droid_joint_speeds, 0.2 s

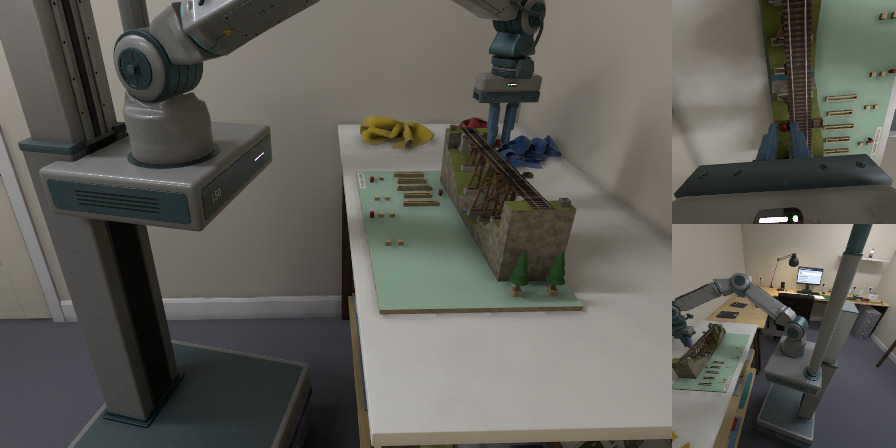R joints 8 59 52 74 -47 69 -59, 652 204 154, 0 0 -100, -96 -27 0, 17. Torso joints 554. Base. Camera 548 -745 440, -21 86 -47, 97 23 0

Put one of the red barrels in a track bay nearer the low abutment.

[0.00, -0.02, 0.01, -0.01, 0.02, 0.03, -0.01, 0.85, 0.000, 0.000, 0.000, 0.00]
